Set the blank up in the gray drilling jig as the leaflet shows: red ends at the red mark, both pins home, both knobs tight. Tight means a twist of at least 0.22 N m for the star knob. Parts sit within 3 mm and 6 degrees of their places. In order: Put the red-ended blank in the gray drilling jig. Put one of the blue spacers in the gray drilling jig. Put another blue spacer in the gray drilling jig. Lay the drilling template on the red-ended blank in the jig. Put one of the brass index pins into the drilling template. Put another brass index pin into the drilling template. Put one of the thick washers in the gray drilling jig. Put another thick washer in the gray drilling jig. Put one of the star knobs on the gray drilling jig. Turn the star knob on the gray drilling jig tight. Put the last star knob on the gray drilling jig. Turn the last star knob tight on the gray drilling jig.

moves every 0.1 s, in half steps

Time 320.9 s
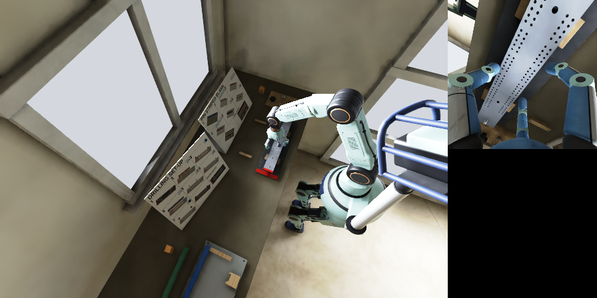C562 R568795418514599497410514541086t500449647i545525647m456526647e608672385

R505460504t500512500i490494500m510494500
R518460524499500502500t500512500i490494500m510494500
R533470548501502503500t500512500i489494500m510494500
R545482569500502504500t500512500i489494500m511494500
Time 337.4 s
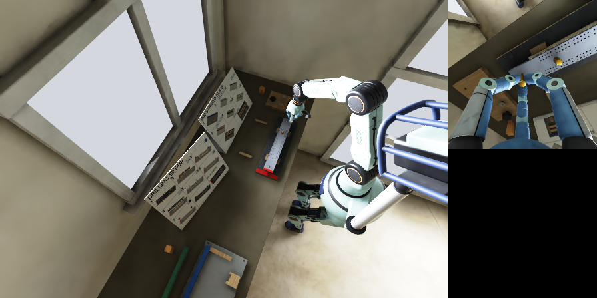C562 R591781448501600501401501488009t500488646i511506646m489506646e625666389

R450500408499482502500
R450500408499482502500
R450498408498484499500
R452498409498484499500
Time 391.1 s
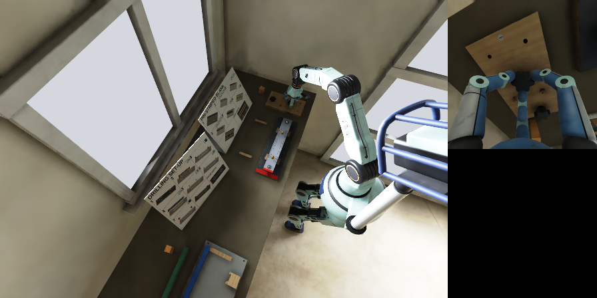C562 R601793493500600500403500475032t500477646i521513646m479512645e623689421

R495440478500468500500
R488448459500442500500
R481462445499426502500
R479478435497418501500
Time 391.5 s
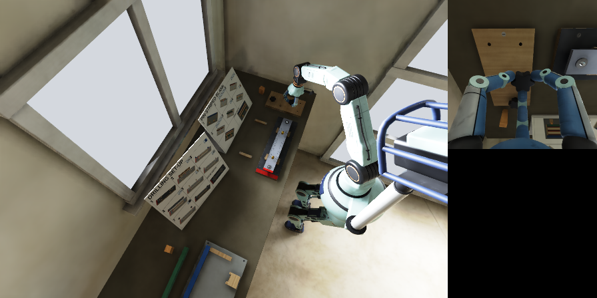C562 R598784484500600500423500436032t500477646i521513646m479512645e624681413

R480490433498416499500
R480496433500416500500
R480498433499418502500
R481500432497418501500
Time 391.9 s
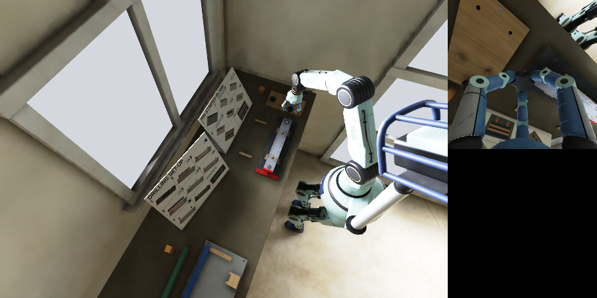C562 R594783469500600501476501403032t500477646i521513646m479512645e623674403

R482500434497424501500
R480502438497430501500
R484506449500446500500
R490510465500462500500
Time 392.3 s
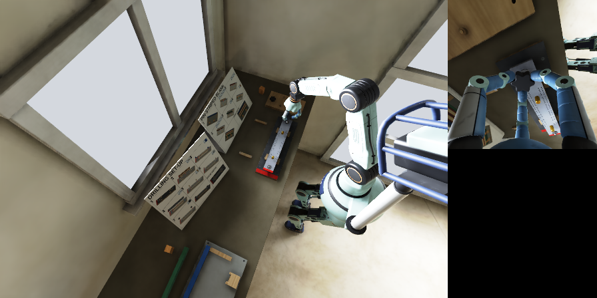C562 R590784457500600501523501403032t500477646i521513646m479512645e622670395

R495512482497480501500
R498512495
R500510500
R500508500
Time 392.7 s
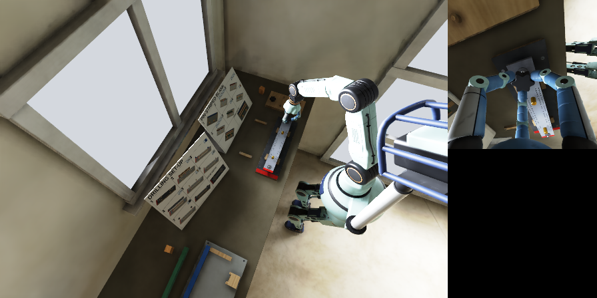C562 R589786455500600499528500404032t500477646i521513646m479512645e622670395

hold
R500502500
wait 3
R500502500
hold
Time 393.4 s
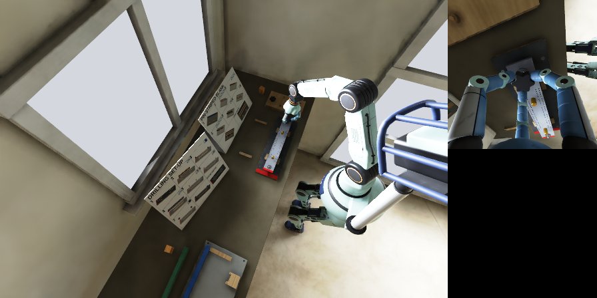C562 R589787455500600499528500404032t500477646i521513646m479512645e622670396

R502504501
R502506501
R500508500
R500508500
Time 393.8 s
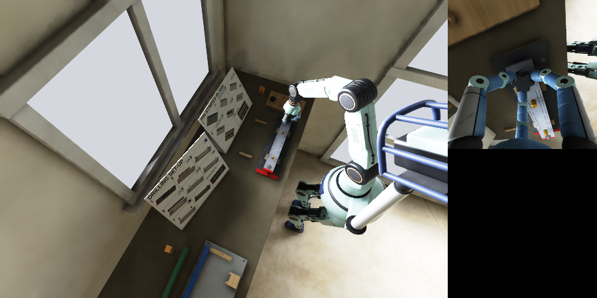C562 R590788455500600499528500404032t500477646i521513646m479512645e621671396

R500508500
R500508500
R500500500
hold
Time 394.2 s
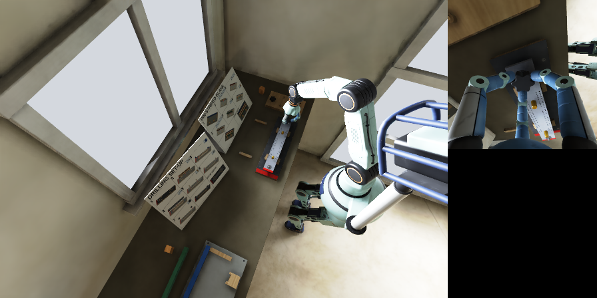C562 R589789455500600500528500404032t500477646i521513646m479513646e621671397

hold
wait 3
R500500500501550498500
R500500500501600498500
R500500500501616498500
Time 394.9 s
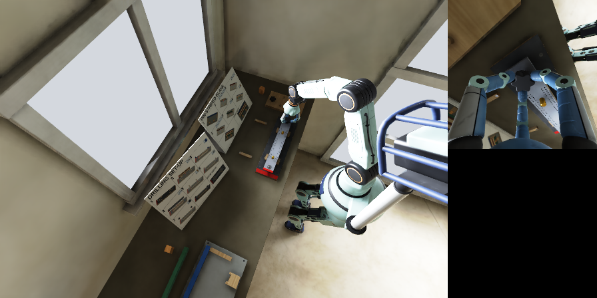C562 R590789455500600500492500400032t500477646i521512646m479513646e621671396

R499500502501618498500
R499500502500618500500
R500500500500618500500
R500500500501618498500i483492492
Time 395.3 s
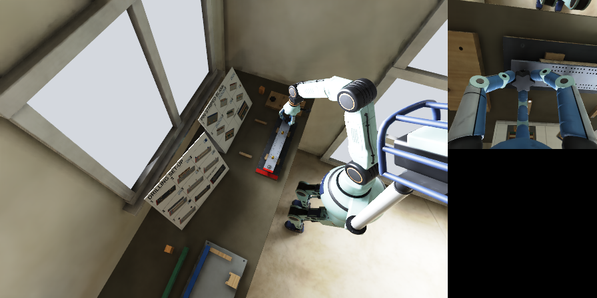C562 R590789455499600500418499443032t500477646i522512646m480513646e621671397

R499500502501620498500
R499500502501620498500
R499502502501620498500
R497502501500620500500
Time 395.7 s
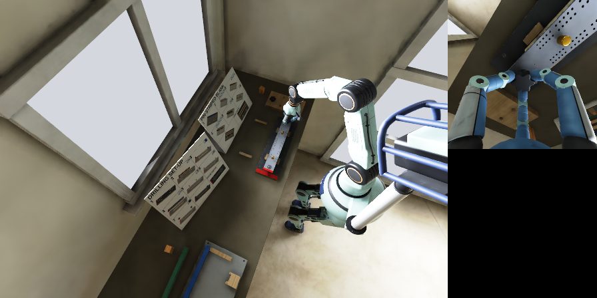C562 R590789455500600500405500530032t500477646i522512646m480512645e621671397

R499500502500618500500
R499500502501620498500
R499500502501618498500
R498500504501620498500
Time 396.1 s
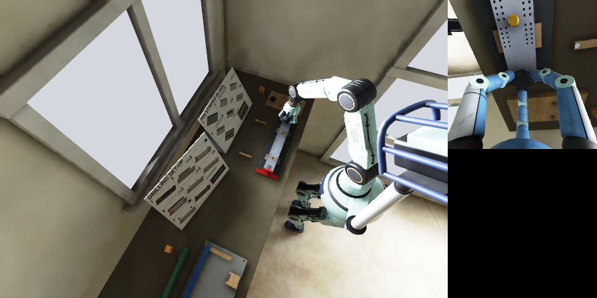C562 R590789455500600499464501593032t500476646i521512645m480512645e621671397

R498500504501620498500
R498500504503618499500i484493493
R499500502503616499500
R499500502501620498500
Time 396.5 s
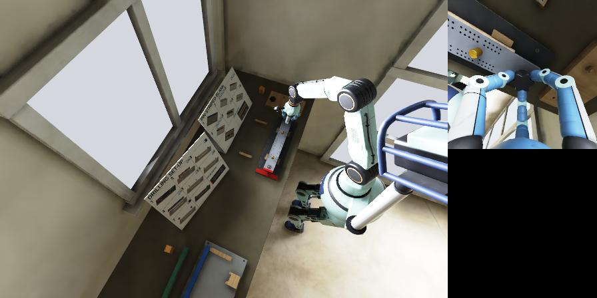C562 R590789455500600500550500587032t500476646i521512645m479511646e621671397

R498502504501620498500
R501500503501620498500
R501500503501620498500
R501502503501622498500
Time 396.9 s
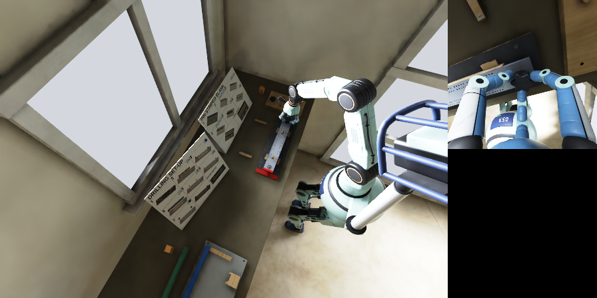C562 R590789455500600499599500514032t500476646i520512645m479512646e621671397

R499500502501618498500
R499500502501618498500i486492494
R501502503501614498500
R501500503501582498500
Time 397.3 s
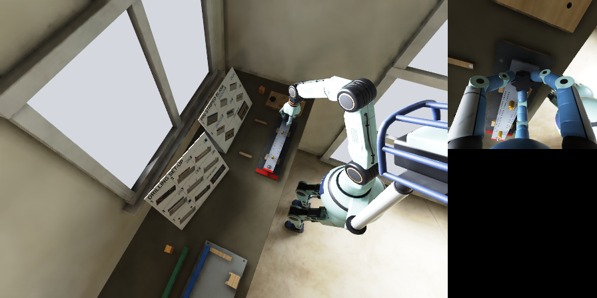C562 R589789455499600500574500433032t500477646i520513646m479512646e621671397

R500500500501542498500
R500498500501518498500
R502496501
hold
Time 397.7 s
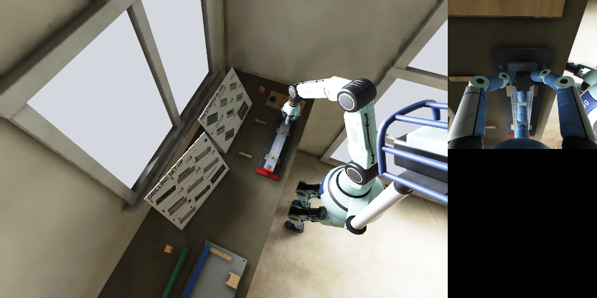C562 R589789455500600500559500419032t500477646i521513646m479512646e621671396

hold
R500498500t500506498i492495497m508495497
R500502500t500501500i499500500m501500500
Rt500498500i502501500m498501500
R502502501500492500500t500496500i503502500m497502500
R502502501499450502500t500493500i505503500m495503500
R500500500499406502500t500494500i504502500m495503500
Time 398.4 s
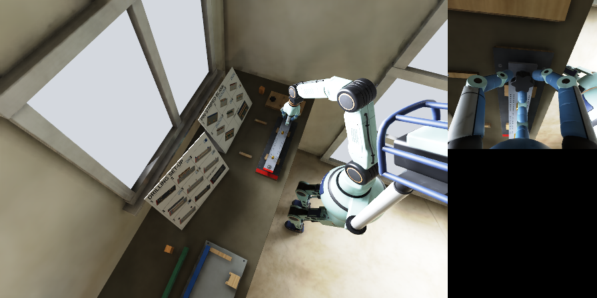C562 R590789455500600500571500430041t500472646i524515646m475515646e621671397

R500500500499386502500i503501500m498501500
R500500500499382502500
R500500500500382500500
R500500500500382500500
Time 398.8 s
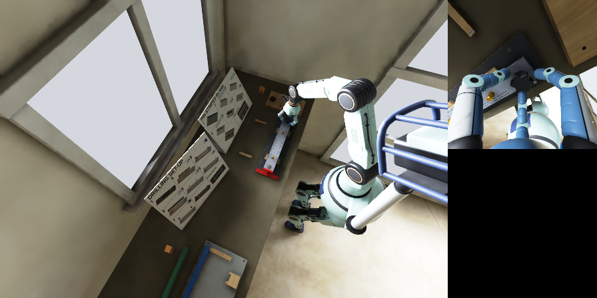C562 R590789455500600500599500510047t500469646i527516646m473516646e621671397

R500500500499380502500
R500500500499380502500
R500500500499380502500
R500500500499380502500
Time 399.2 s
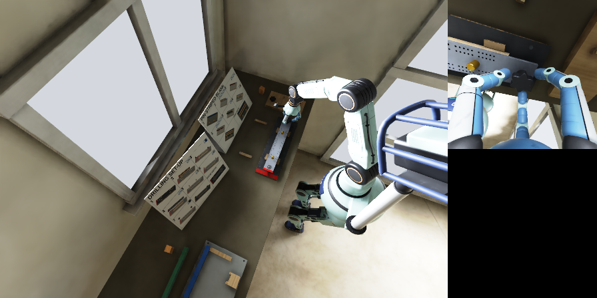C562 R590789455500600500554500584047t500469646i527516646m473516646e621671397

R500500500499382502500
R500500500499382502500
R500500500500382500500
R500500500500382500500
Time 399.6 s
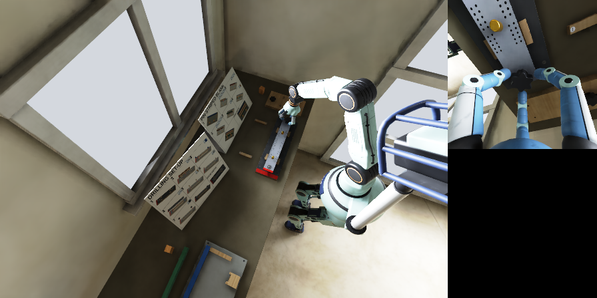C562 R590789455500600500468500595047t500469646i527516646m473516646e621671397

R500500500499380502500
R500500500499380502500
R500500500500382500500
R500500500500378500500
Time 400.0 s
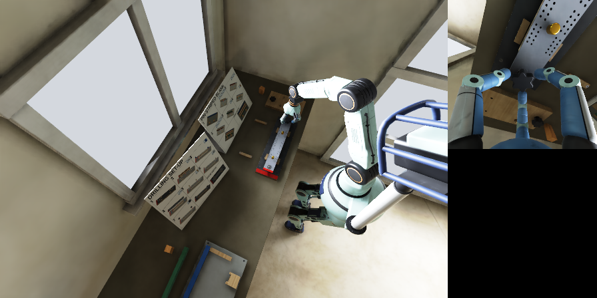C562 R590789455499600500406499534047t500469646i527516646m473516646e621671396

R500500500499382502500
R500500500499382502500
R500500500500382500500
R500500500500382500500t500505500i496497500m504498500
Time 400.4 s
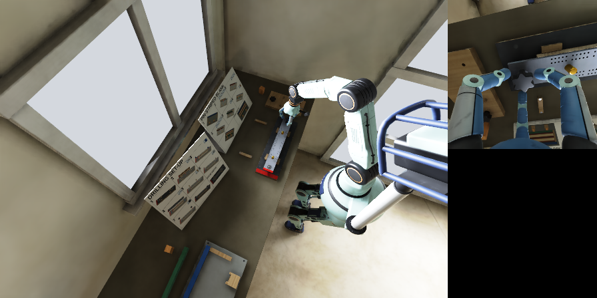C562 R590789455499600500415500448047t500469646i527516646m473516646e621671397

R500500500500396500500
R500500500499418502500m504498500
R500500500500452500500t500505500i496498500m504498500
R500500500500484500500i496498500m504498500
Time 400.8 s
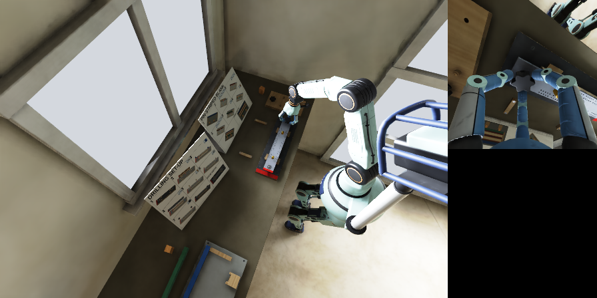C562 R590789455500600500459500409037t500474646i523514646m477514646e621671397

Rt500504500i501500500m501499500
Rt500502499i497498499m503498499
R500500500500508500500t500507497i490494496m509494496
R500500500500550500500t500509496i487492494m512493494
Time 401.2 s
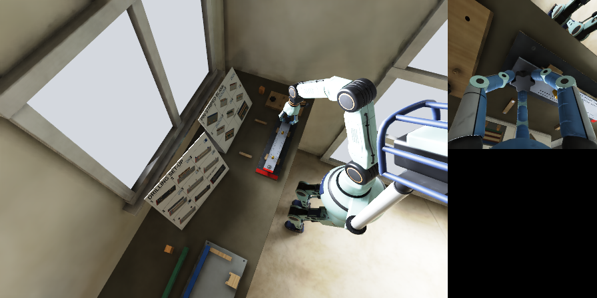C562 R590789455500600500458500409034t500476646i522513647m478513646e621671397

R500500500501594498500i488493495m511494495
R500500500501614498500i487494494m511493495
R499500502501620498500t500510496i485493494m512492494
R499500502501620498500t500511495i484492493m514491493
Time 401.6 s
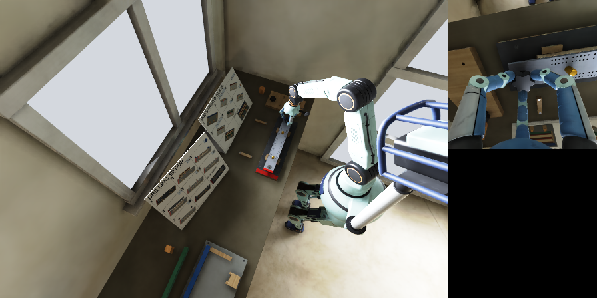C562 R590789455500600500406500466032t500477646i522512646m480512646e621671397

R497500501501620498500t500512495i483492492
R497500501500618500500
R499500502500618500500
R499500502501620498500
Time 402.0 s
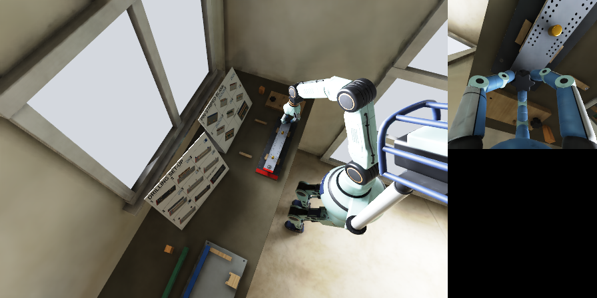C562 R590789455500600499414500552032t500476646i522511646m480512646e621671397

R499500502501620498500
R499500502503620499500
R498500504503618499500
R498500504501620498500i483494493
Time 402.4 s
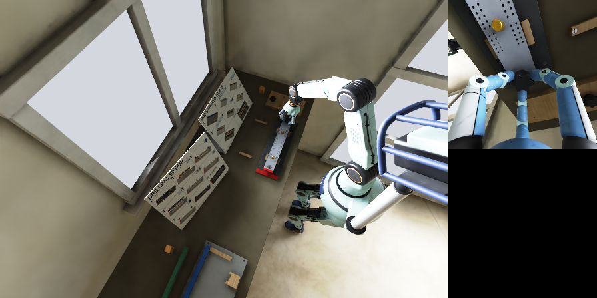C562 R590790455500600500487500599032t500476646i522511646m479511646e621671397

R498500504501620498500
R498500504501620498500
R499500502503620499500
R501500503503620499500i485493494
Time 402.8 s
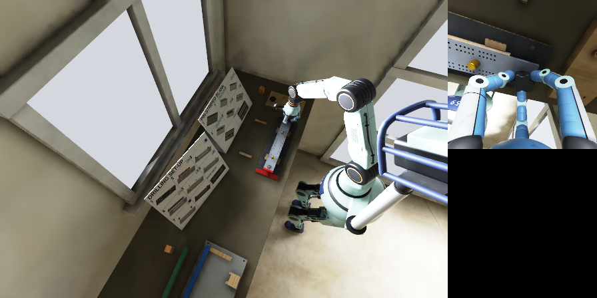C562 R590790455500600500570500572032t500476646i520512645m478511646e621671397

R501500503501620498500
R501500503501618498500
R501500503501618498500
R499500502501618498500i486492494m516493493
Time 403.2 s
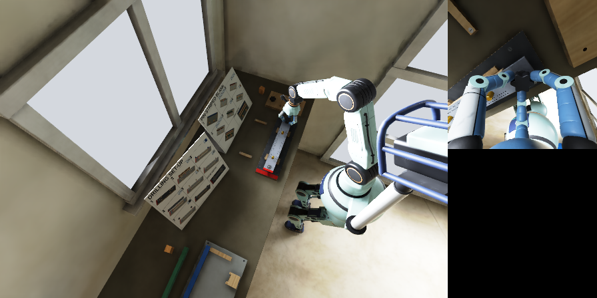C562 R590790455500600500600500491032t500476646i520512646m478511646e621671397

R499500502501618498500t500510496i489494495m513495495
R501500503501604498500t500503499i496498499m504498499
R501500503501582498500t500498500i501500500m499500500
R502500501500546500500t500496500i502501500m497500500
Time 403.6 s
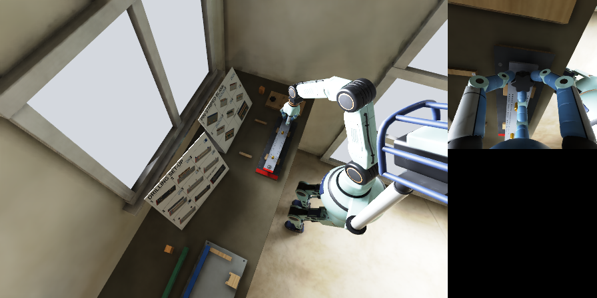C562 R590790455500600500565500424034t500476646i522513646m477513647e621671397

R500500500500516500500t500494500i504502499m496501499
Rt500494500i505503500m495502499
Rm496503500
R500500500500490500500m499502501
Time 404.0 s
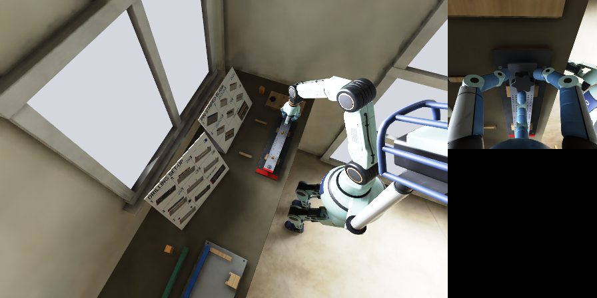C562 R590790455500600500559500419046t500469646i526515646m472515646e621671397

R500500500500450500500
R500500500499406502500
R500500500499386502500
R500500500499380502500
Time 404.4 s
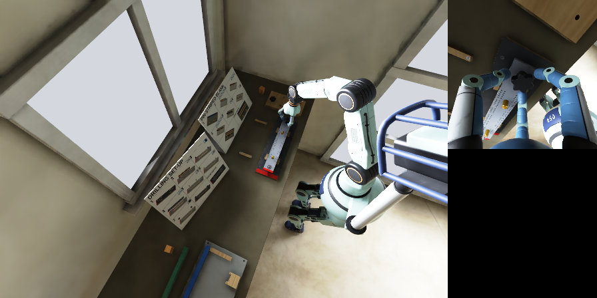C562 R590790455500600500594500466047t500469646i527516646m473516647e621671397

R500500500499382502500
R500500500499378502500
R500500500499382502500
R500500500499382502500
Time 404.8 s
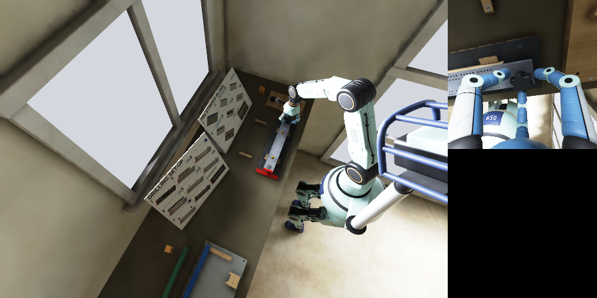C562 R589790455500600500585500552047t500469646i527516646m473516647e621671397

R500500500499380502500
R500500500499380502500
R500500500499380502500
R500500500499384502500
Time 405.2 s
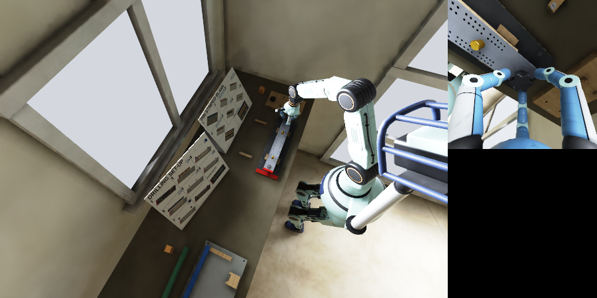C562 R589790455500600500513500599047t500469646i527516646m473516647e621671397

R500500500499380502500
R500500500499380502500
R500500500500382500500
R500500500500382500500
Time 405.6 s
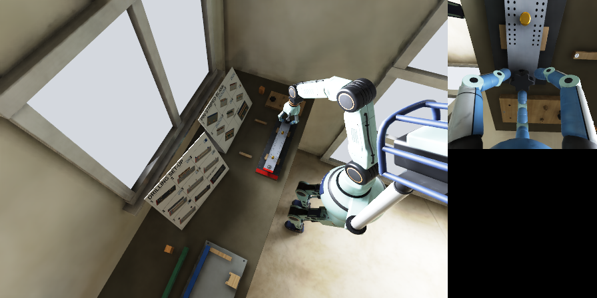C562 R590790455500600500430500572047t500469646i527516646m473516647e621671397

R500500500499380502500
R500500500499382502500
R500500500499382502500
R500500500499382502500
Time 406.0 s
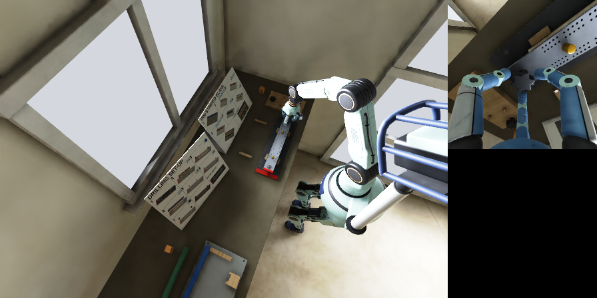C562 R589789455499600500400499490047t500469646i527516646m473516647e621671397

R500500500500380500500
R500500500500382500500t500504501i497498501m505497500
R500500500499396502500
R500500500499420502500t500504500i496498500m505497500
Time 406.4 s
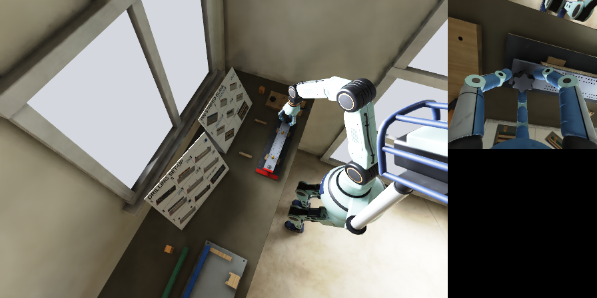C562 R589790455500600500441499419041t500472647i525515647m476514647e621671397

R500500500500452500500t500506500i495497500m505497500
Rt500506500i495497500m505497500
Rt500505500i499499500m501500500
Rt500503499i495497498m505498498
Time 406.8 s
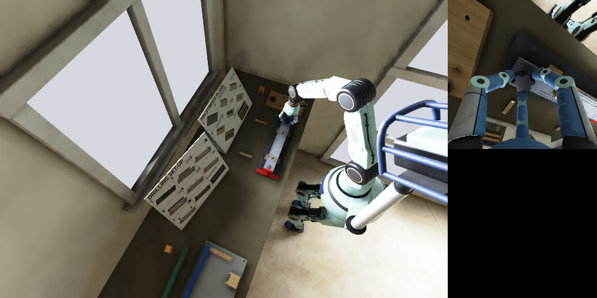C562 R589789455500600500460500408035t500476647i523514648m478512648e621671397

R500502500500508500500t500508496i489493494m512494494
R500502500500550500500t500512494i483490491m518490491
R500500500500594500500t500513494i482490491m518489491
R500500500501616498500
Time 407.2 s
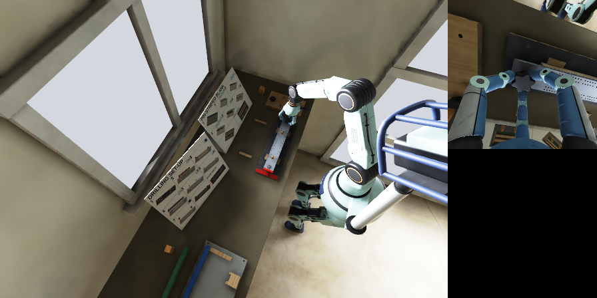C562 R590790455500600500430499429032t500477646i522512646m480512646e621671397

R500498500501618498500m517490492
R500498500501620498500i482491492
R500500500501618498500
R498500499501620498500
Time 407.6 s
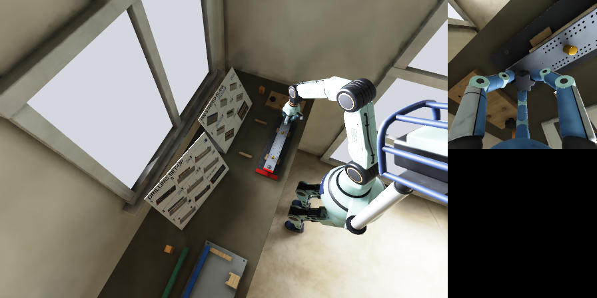C562 R590790455500600500401500511032t500477646i522512646m480511646e621671397

R497498501501618498500
R499498502500618500500
R499500502502618501500
R497500501501620498500
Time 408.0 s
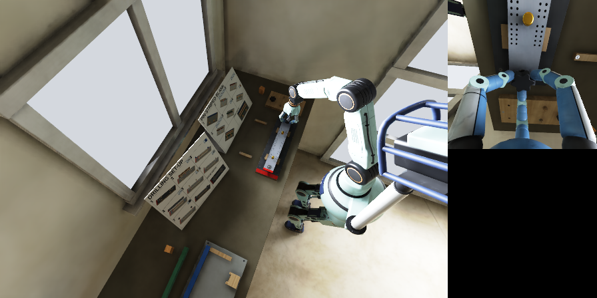C562 R590790455499600500446500584032t500476647i522512646m479511646e621671397

R497498501501620498500
R499500502501620498500i483493492
R499500502501618498500
R498498504501620498500
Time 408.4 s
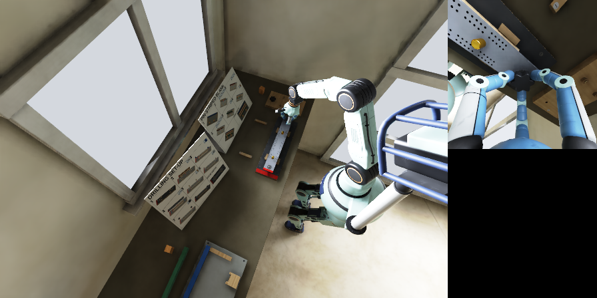C562 R590790455500600500533500595032t500476647i521512646m479510647e621671397

R498500504501618498500
R498500504503618499500
R498498504503618499500
R499500502501620498500t500514494i485492493m519493491
